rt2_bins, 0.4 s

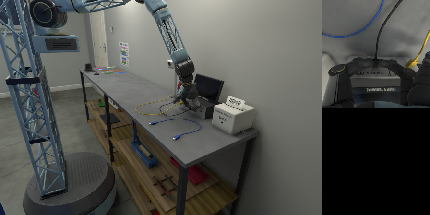R 746 -388 47, 34 11 -93, -16 99 6, 11, tips 0 -20 158, 30 127 155, 0 14 160, -30 126 156. Camera 110 -1228 480, 42 82 -38, 90 -44 2

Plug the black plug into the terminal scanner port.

0 120 127 129 128 128 128 255 128 128 128 128 128 128 128 128 128 128 127 129
